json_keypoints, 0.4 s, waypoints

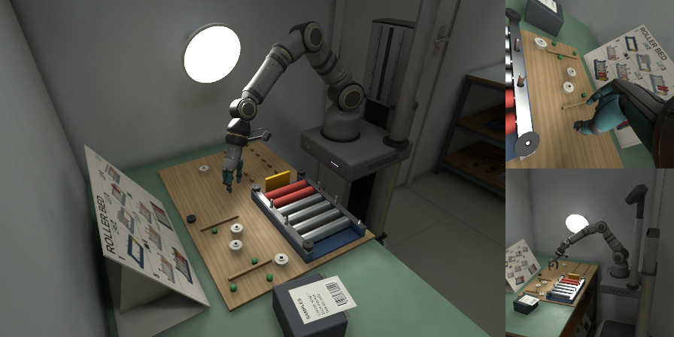R 569 121 107, -1 1 -100, 82 58 0, 24, tips 12 14 104, 13 64 106, 5 37 62. Base. Camera 851 795 647, -38 -74 -55, -88 48 -4
{"arm": {"points": [570.1, 120.1, 226.6, 551.0, 108.3, 106.8, 586.8, 133.6, 106.6], "thumb": [12.4, 14.0, 104.4], "index": [12.7, 64.1, 105.6], "middle": [5.2, 36.8, 62.0]}, "base": [0.0, 0.0, 0.000]}

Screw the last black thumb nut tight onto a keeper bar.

{"arm": {"points": [698.9, 97.2, 173.0, 677.9, 90.1, 53.0, 719.1, 105.1, 52.9], "thumb": [12.4, 13.9, 104.4], "index": [12.3, 64.2, 105.4], "middle": [5.2, 36.2, 61.8]}, "base": [0.3, 0.0, 0.000]}
